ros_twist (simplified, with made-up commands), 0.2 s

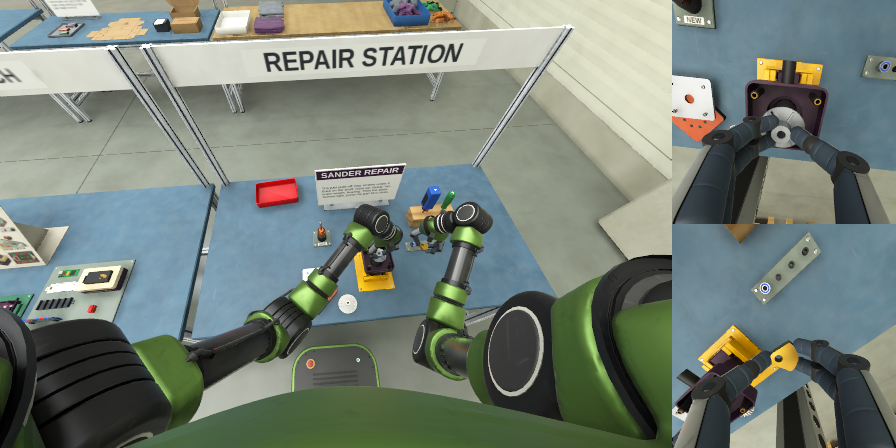R 466 -349 174, -2 -2 -100, -55 -84 3, 21, tips 0 -21 145, 12 18 147, -12 18 146. L 450 -187 173, 0 5 -100, 4 -100 -5, 12, tips 0 15 144, 12 -14 146, -12 -15 146. Base. Head -4 58. Camera 102 -7 944, 53 -4 -85, -7 -100 0

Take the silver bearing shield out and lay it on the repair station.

right_twist: {linear: {x: 0.000, y: 0.000, z: 0.000}, angular: {x: 0.00, y: 0.00, z: 0.00}}
right_gripper: {position: 0.007}
right_thumb: {thumb_x: 0.000, thumb_y: 0.000, thumb_z: 0.000}
right_index: {index_x: 0.000, index_y: 0.000, index_z: 0.000}
right_middle: {middle_x: 0.000, middle_y: 0.000, middle_z: 0.000}
left_twist: {linear: {x: -0.029, y: 0.104, z: 0.001}, angular: {x: 0.00, y: 0.00, z: 0.00}}
left_gripper: {position: 0.000}
left_thumb: {thumb_x: 0.000, thumb_y: 0.000, thumb_z: 0.000}
left_index: {index_x: 0.000, index_y: 0.000, index_z: 0.000}
left_middle: {middle_x: 0.000, middle_y: 0.000, middle_z: 0.000}
cmd_vel: {linear: {x: 0.000, y: 0.000}, angular: {z: 0.00}}
head: {pan: 0.00, tilt: 0.00}
